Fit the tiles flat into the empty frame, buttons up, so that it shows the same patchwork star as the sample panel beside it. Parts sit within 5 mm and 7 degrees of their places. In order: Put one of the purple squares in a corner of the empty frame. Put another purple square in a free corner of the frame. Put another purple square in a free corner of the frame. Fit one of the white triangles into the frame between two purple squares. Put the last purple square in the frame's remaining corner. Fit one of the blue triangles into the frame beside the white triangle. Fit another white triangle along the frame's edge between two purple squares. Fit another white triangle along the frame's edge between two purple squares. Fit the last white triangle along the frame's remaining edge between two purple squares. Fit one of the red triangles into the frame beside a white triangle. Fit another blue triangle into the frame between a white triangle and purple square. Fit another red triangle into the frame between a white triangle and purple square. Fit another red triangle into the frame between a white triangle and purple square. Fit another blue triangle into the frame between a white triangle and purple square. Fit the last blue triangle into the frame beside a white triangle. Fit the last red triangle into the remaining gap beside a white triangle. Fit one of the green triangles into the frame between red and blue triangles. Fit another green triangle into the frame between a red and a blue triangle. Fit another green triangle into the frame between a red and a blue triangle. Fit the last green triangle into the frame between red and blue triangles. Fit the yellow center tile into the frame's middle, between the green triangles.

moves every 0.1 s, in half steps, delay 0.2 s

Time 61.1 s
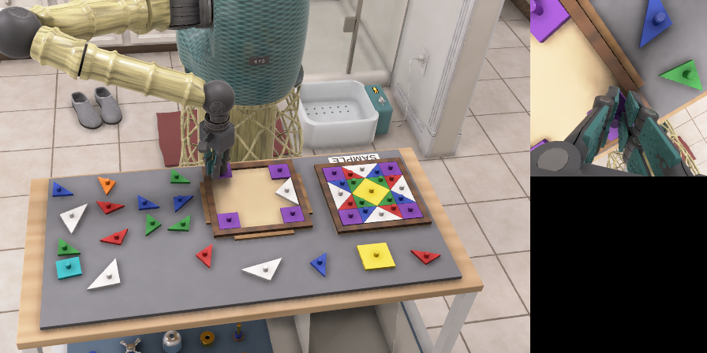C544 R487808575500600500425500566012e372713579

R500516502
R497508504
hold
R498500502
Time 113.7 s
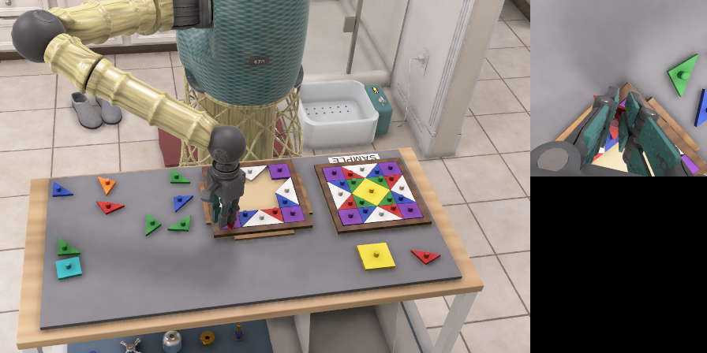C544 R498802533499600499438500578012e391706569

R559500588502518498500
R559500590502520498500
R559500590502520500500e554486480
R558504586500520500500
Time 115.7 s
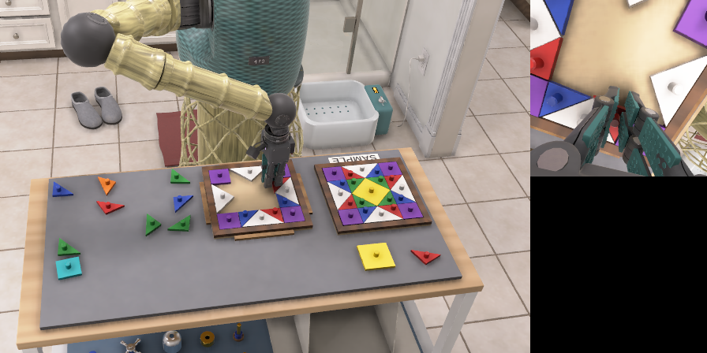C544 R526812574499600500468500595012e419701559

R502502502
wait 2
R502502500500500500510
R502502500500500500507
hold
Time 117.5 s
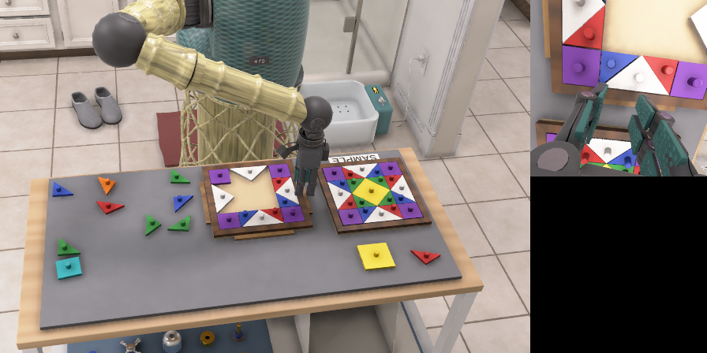C544 R551805560499600501503499600040e440699556

R598500442498536498500
R598500444498536498500
R596500442498534500500
R598500442498534500500
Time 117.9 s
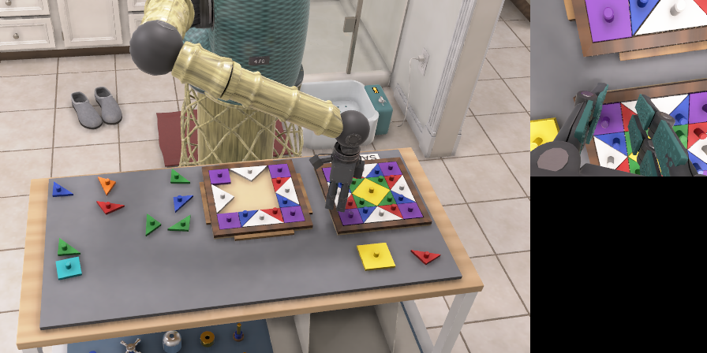C544 R572805548499600501529500596040e460702554

R598502444498534498500
R596502442498534498500
R596500442498534500500
R598502442496534499500
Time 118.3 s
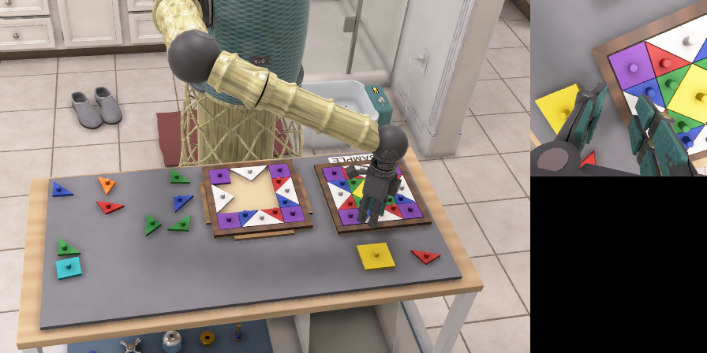C544 R593805536499600501552499585040e480707555

R596504444496536499500
R587510449498534500500
R571514458498532498500
R552520467496528497500
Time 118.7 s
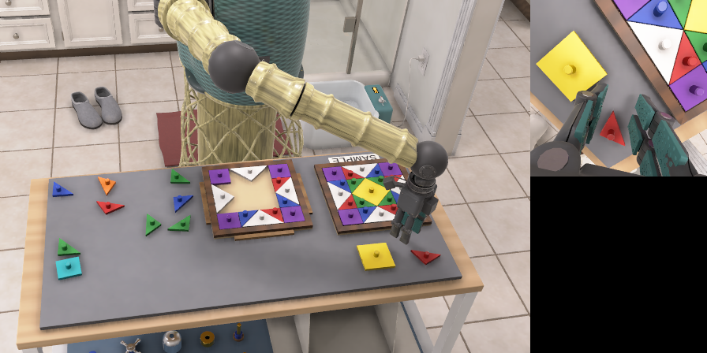C544 R613806525499600501572500570040e502716560

R527512482496518499500
R509506493498506500500
hold
R498500500
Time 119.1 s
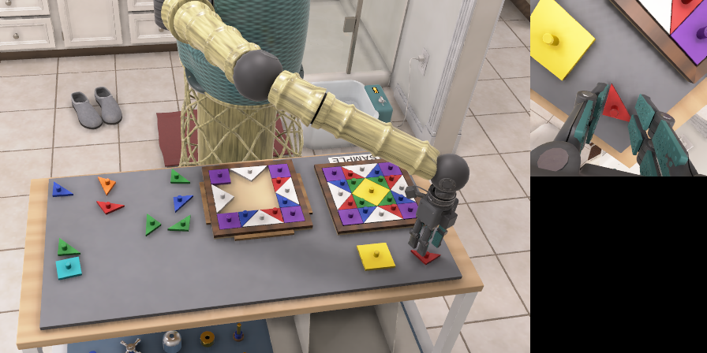C544 R620808521499600500581500559040e511722563

R498500500498500500490
R498510502
R497520504500498500487
R498526502
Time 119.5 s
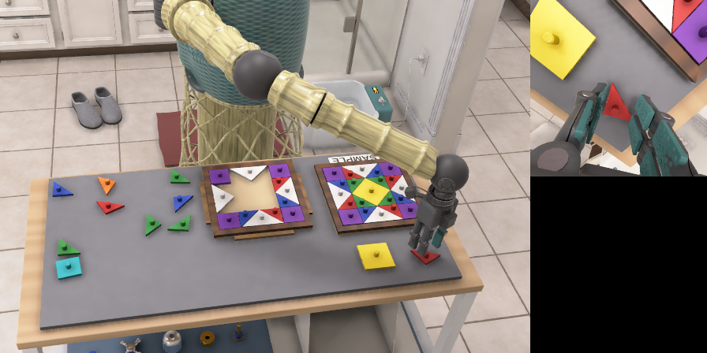C544 R620809521500600500581500559030e510721563

R498524500
R500518500
R500510500
R500504500
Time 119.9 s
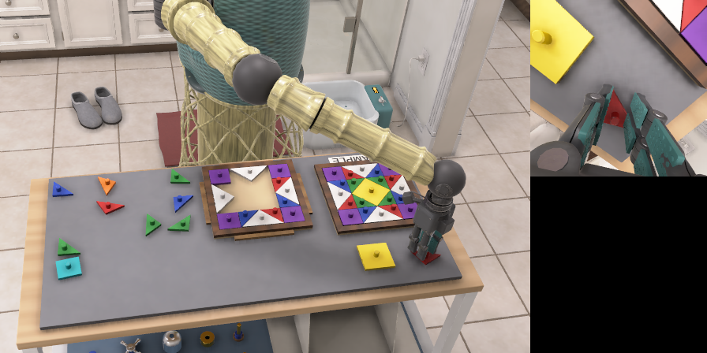C544 R619814521500600500580500560027e510724562

hold
R500500502500500500473
hold
R500500500
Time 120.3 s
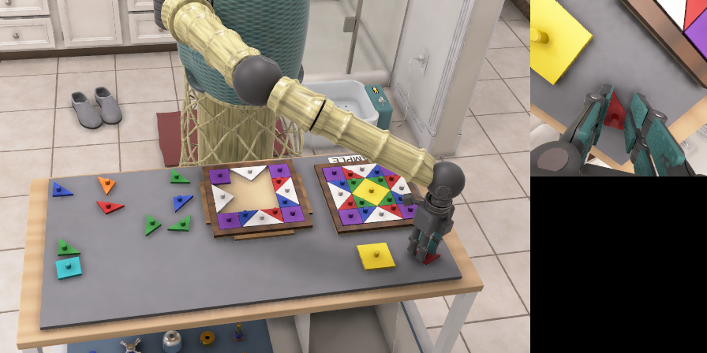C544 R619815521500600500580500560024e510725562

hold
hold
hold
R500478500
R496456501500498500500
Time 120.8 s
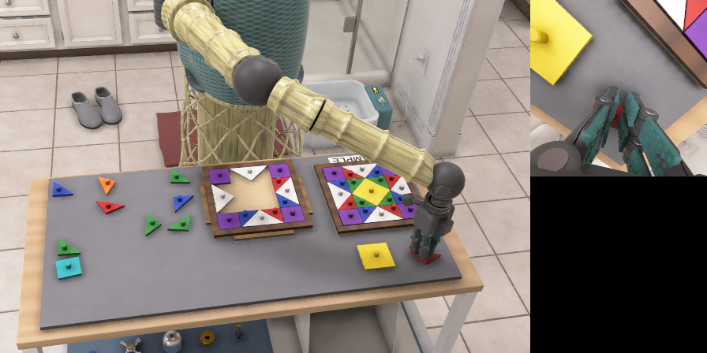C544 R619815521500600500580500560012e510725562

R472446508500490500500
R445450514500480500500
R416462517500476500500
R400478521502474500500
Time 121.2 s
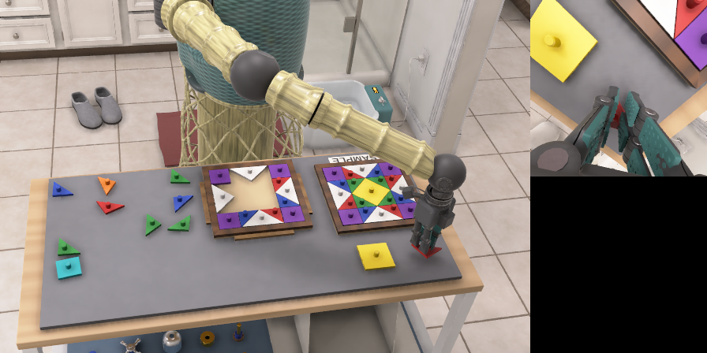C544 R616806522500600499577501564012e503716561

R393492524502474500500
R393498524502474500500
R393500526502474502500
R391500526502474502500
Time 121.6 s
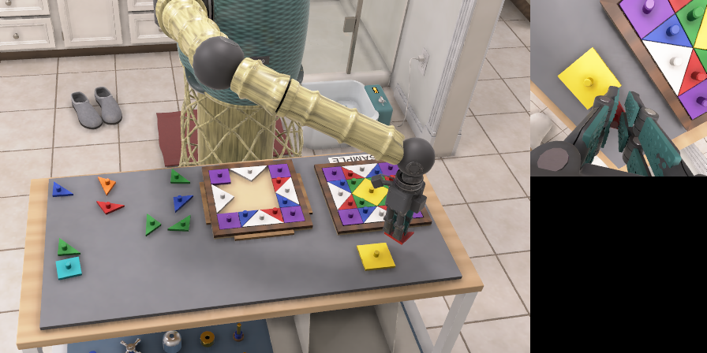C544 R595802526500600499563501577012e480708555

R393500526502474502500
R393500526502474500500
R393500524502474500500
R391502526502474502500
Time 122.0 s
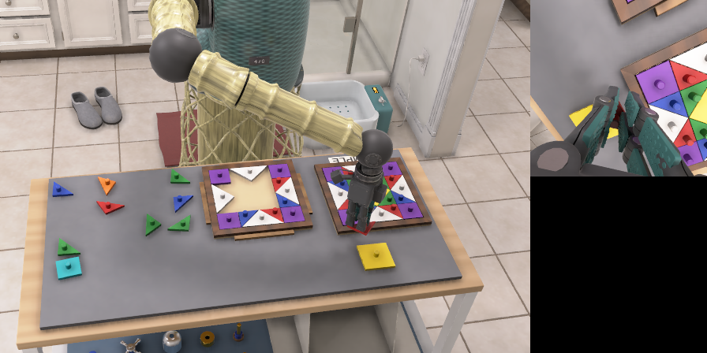C544 R573802532500600499547501588012e457703554

R393502526502474502500
R393500526502474502500
R393500524502474502500
R393502524502474502500
